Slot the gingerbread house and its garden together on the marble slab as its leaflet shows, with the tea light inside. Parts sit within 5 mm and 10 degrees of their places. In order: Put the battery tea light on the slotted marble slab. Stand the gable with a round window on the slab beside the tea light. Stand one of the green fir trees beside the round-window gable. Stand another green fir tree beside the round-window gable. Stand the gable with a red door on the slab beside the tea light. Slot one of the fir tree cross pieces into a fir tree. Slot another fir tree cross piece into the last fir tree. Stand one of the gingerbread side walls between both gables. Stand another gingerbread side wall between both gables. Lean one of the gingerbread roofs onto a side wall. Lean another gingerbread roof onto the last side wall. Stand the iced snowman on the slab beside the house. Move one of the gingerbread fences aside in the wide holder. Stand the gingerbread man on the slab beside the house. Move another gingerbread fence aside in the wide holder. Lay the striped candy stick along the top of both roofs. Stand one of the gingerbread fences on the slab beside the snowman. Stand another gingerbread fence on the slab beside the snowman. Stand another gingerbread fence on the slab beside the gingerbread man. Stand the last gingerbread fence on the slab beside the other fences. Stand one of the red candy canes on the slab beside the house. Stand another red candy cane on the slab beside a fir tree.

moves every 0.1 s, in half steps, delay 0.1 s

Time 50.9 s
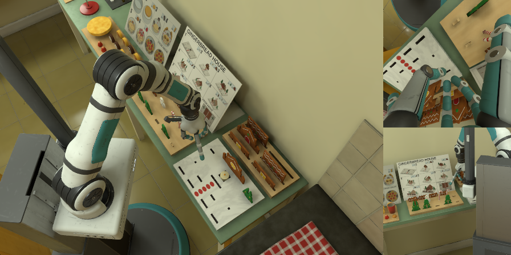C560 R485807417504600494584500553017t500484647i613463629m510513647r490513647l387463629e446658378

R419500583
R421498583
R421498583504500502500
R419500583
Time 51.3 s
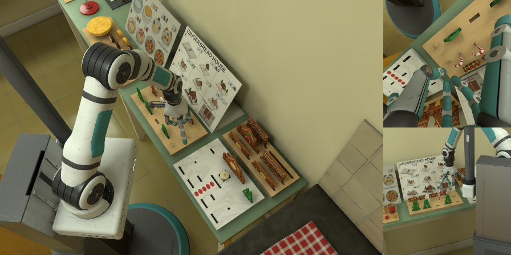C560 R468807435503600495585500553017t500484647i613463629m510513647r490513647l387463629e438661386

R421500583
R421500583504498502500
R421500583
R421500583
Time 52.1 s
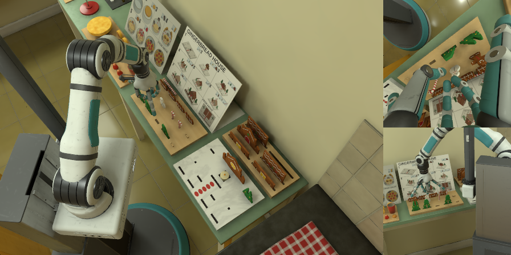C560 R434807472501600498584500554017t500484647i613463629m510513647r490513647l387463629e420672402

R440508563
R454522547504500502500
R473528527
R491520511
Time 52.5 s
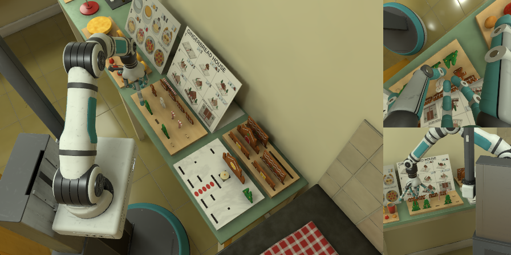C560 R420810486501600499584500554017t500484647i613463629m510513647r490513647l387463629e414680409

R500510502
R500506498
hold
hold
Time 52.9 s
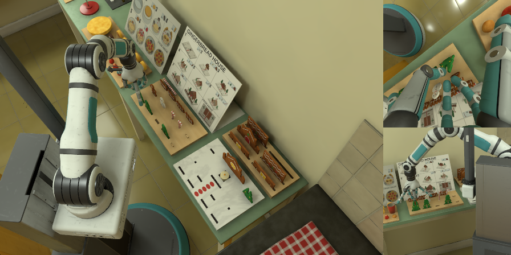C560 R419813488500600500584500554017t500484647i613463629m510513647r490513647l387463629e413683411

hold
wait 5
R502498498
hold
hold
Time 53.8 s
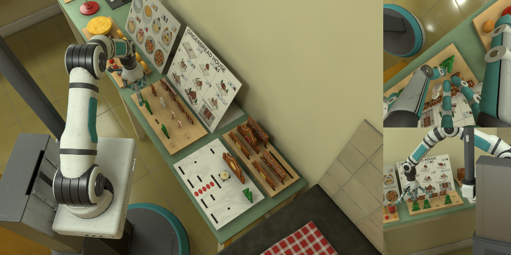C560 R419814488500600500584500554017t500484647i613463629m510513647r490513647l387463629e413684411

hold
R500506496
R500514496
R502526496
R502534498
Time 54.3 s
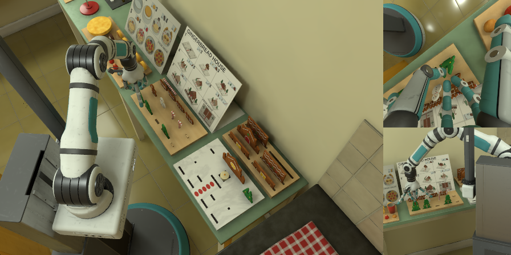C560 R419816488500600500584500554017t500484647i613463629m510513647r490513647l387463629e413685411

R500542498
R500542498
R500538496500500498500
R500532498t500502500m499499500r501499500
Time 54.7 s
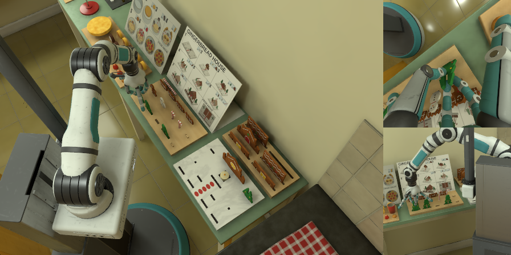C560 R419825488500600500584500554017t500484647i613463629m510513647r490513647l387463629e414690414

R500522498t500503499i499500501m499498499r502498499l501500501
R500512498t500506497i497501503m497495497r504495497l504501504
R500504496t500502500i499500500m499498500r502498500l501500500
Rt500503501m498498501r502497501l499500499
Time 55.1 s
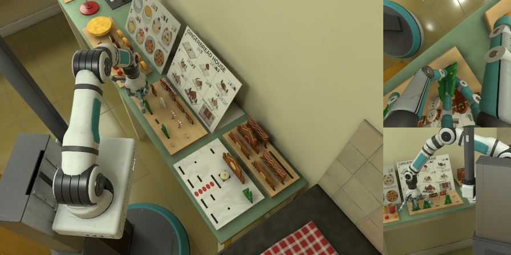C560 R419830488501600500584499554009t500488645i612464630m508511645r493510645l389464631e414694415

R500498498t500497501
Ri503499497m497497500r503496500
Rt500497500m497496500r501499499
Rm497496499
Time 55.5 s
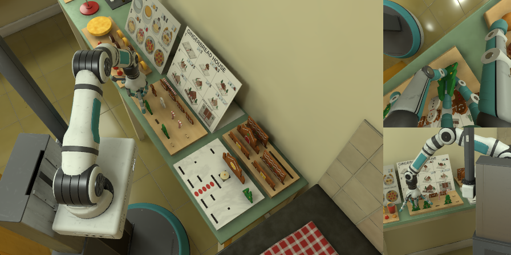C560 R419830488501600500584499554008t500486646i609464633m507509647r493508647l389464631e414695415

Rm495495501
Rt500502499m495495501r502499499
Rt500506497i501500499m496495496r505495497l500500499
Rt500511494i498501502m494492491r507491494l503501503
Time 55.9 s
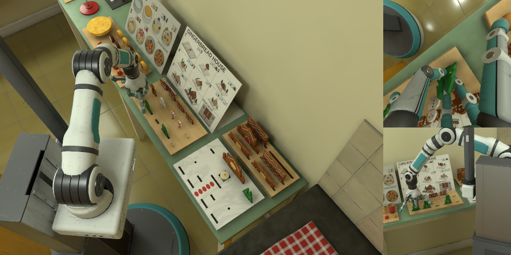C560 R419830488501600500584499554007t500485646i610464632m505506650r493508647l389464631e414694415

Rt500511494i495502504m493492490r508491494l506502505
Ri494502504l506502505
R500490498i495502504l506502504
R500478498i494502504l505502504
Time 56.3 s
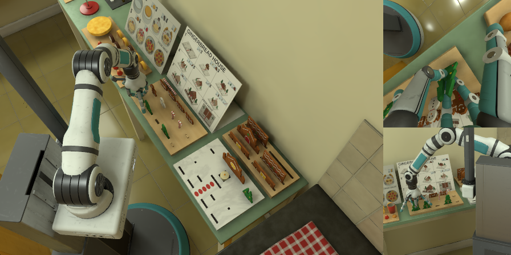C560 R419830488501600500584499554004t500488645i603466637m506506647r494506646l396466637e414695415

R500458498i494502504m492492494r508492494l505501503
R503442494i494502504l505501503
R514426488i494502503l503501502
R527420473l504501502
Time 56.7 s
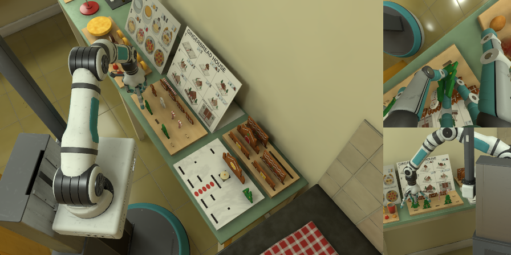C560 R420820487501600500584499554004t500488645i597469641m506506647r494506646l402468641e413689413

R550420456
R566426442i496501502r508491493
R579432429i496501502m492492493l503501502
R586440424
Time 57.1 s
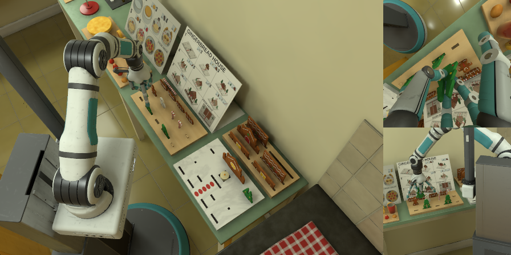C560 R431804478501600501584499554004t500488645i592470644m506506647r494506646l406469643e418673404

R586460422
R586482422
R586504422l500500499
R586518420
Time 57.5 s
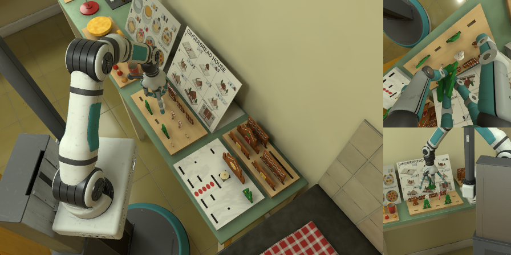C560 R450797461500600500584499554003t500488645i590471645m506506647r494506646l408470644e426662393

R586522422l500501500
R586522422l503501501
R586522420
R586522420
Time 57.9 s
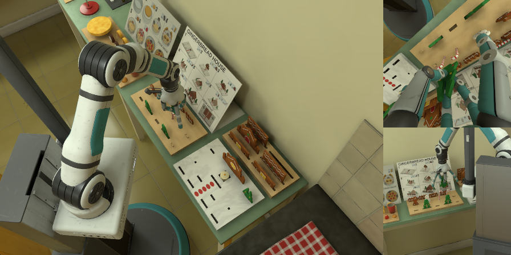C560 R468802445500600500584500554003t500488645i590471645m506506647r494506646l410471645e436661388

R586522422
R584524422t500508496r509491492
R584524422500502500500
R584526424
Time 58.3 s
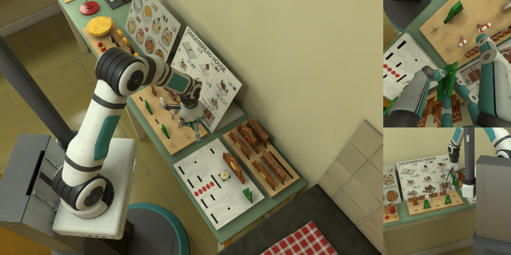C560 R487807428500600500584500554003t500487646i590471645m506505647r494506646l411471645e447662382

R575540431
R564556439
R546560457t500509495r507493494
R527554473
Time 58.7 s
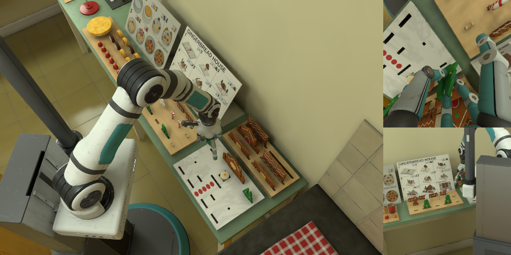C560 R503818415499600500585500553003t500487646i590471645m506505647r494506646l411471645e459668378

R510538487
R499520494
R496506498
R498502500
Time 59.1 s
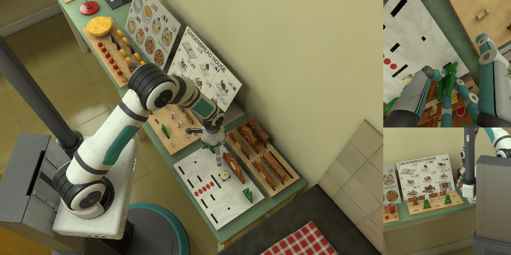C560 R505825412500600500585500553003t500487646i590471645m506505647r494506646l411471645e465675379

hold
hold
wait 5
R496498500
hold
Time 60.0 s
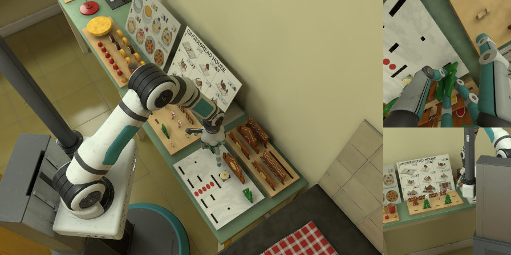C560 R505825413500600500585500553003t500487646i590471645m506505647r494506646l411471645e465675379

R496498498
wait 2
R498498500498500500500
R498500500496502501500
R500502500494504501500
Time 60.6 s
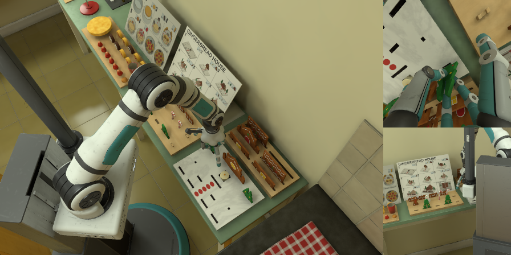C560 R505825413500600500585500553003t500487646i590471645m506505647r494506646l411471645e465675379

R502502500494504501500
R500502498494504501500
R498502498494504499500
R498500500
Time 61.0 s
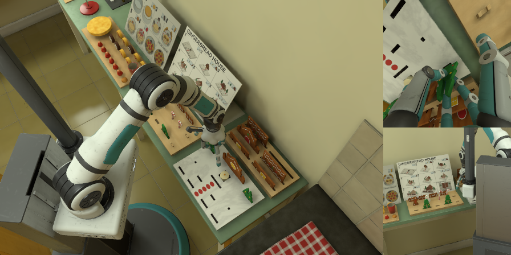C560 R506826413499600495586504551003t500487646i590471645m506505647r494506646l411471645e465677381

R498498500
hold
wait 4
R498500498
R498504498
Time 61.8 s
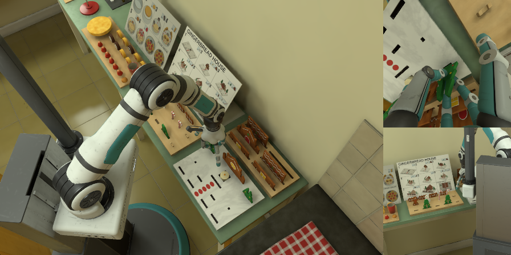C560 R506827413499600493587504550003t500487646i590471645m506505647r494506646l411471645e465678381

R498506498
R498506498
R498506498
R498506498
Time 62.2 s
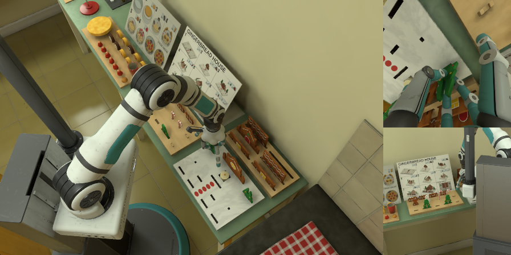C560 R506828413499600493587504550003t500487646i590471645m506505647r494506646l411471645e465679382

R498506498
R498504498
R498502500
hold
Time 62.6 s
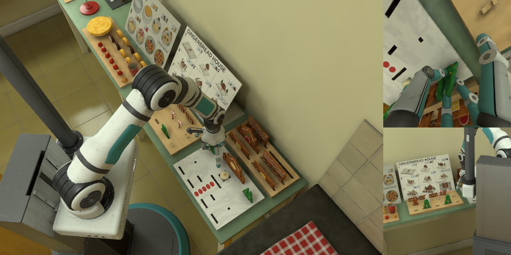C560 R506830413499600493587504550003t500487646i590471645m506505647r494506646l411471645e466680382

hold
R498498498
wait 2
Rt500504498m496496497r504496497
Rt500499500m500499500r500499500
Rm500501500r500501500
Rm500501500r500501500
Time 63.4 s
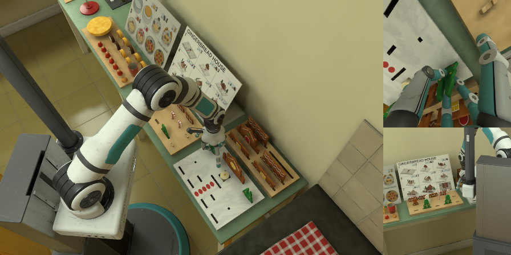C560 R506830413499600493587504550005t500486646i590471645m506506647r494506646l411471645e466680382

Rt500500499m500501499r500501499
Rt500499499m500501499r499501499
Rt500498500m501501500
Rt500498500m501501500r499501500
Ri507498497m501503500r499503501l493498497
